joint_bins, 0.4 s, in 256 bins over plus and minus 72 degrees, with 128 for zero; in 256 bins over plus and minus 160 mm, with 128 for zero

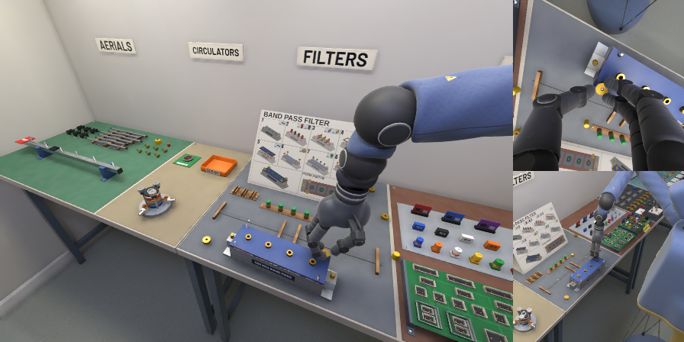R joints 116 28 -105 132 -70 14 88, 535 -32 94, -1 5 -100, -29 96 5, 12, tips 0 -16 174, 15 19 177, -15 18 178. Torso joints 596. Camera 140 24 577, 78 27 -57, 32 -95 0

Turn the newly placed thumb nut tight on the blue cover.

129 126 125 126 129 130 55 19 128 128 128 128 129 128 128 128 128 127
